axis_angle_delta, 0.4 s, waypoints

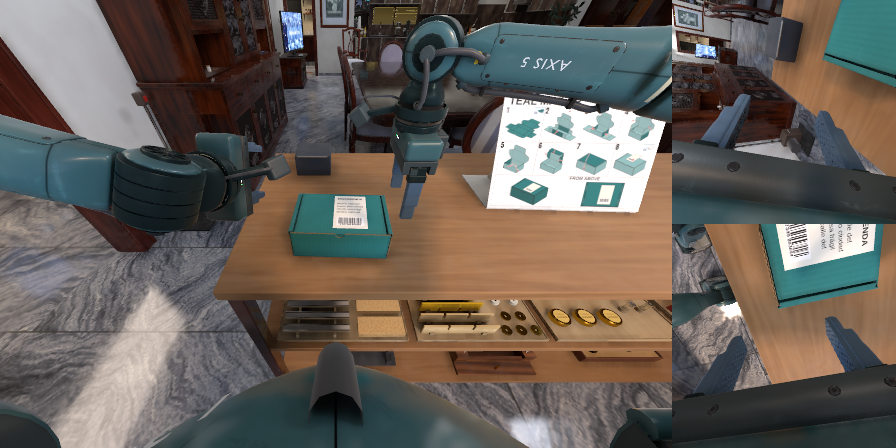R 450 -119 992, 0 -1 -100, 100 -2 0, 84. L 472 143 1026, 91 -7 -42, -41 3 -91, 69. Base. Head 0 42. Camera 113 0 1225, 74 0 -67, 0 -100 0

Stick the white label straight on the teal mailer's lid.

right position: 6.5 7.5 -4.0; rotation: 0.06 -0.85 -0.52 1.6
left position: 0.0 0.0 0.0; rotation: -0.52 -0.02 -0.85 0.1
base: 0.0 0.0 0.0
